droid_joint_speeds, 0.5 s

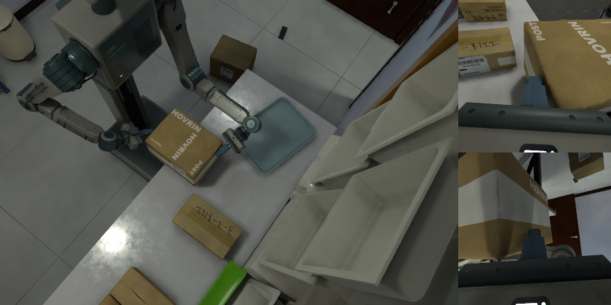R joints -42 14 128 69 -61 103, 246 -122 167, 34 80 -49, -92 39 1, 0. L joints 25 -8 69 54 -105 85, 563 -18 170, -27 -84 -47, -95 31 -1, 0. Torso joints 880. Camera 834 -462 1614, -15 31 -94, 80 59 7

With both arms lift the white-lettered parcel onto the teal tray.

[-0.01, 0.02, 0.08, -0.02, -0.01, 0.08, 1.00, 0.00, -0.01, 0.07, 0.01, -0.04, 0.06, 1.00, 0.000]
